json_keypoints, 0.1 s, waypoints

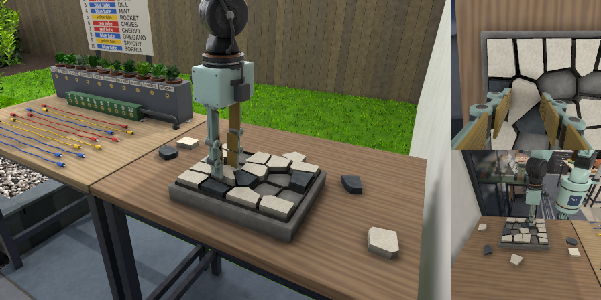R 557 -464 101, 0 0 -100, 99 -14 0, 50. Camera -16 -826 472, 76 48 -44, 53 -85 -2
{"arm": {"points": [556.2, -464.3, 221.1, 522.1, -459.0, 101.0, 591.2, -468.7, 101.2]}}

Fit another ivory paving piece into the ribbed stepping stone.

{"arm": {"points": [556.2, -463.6, 212.9, 527.1, -459.3, 92.8, 586.3, -467.3, 93.0]}}
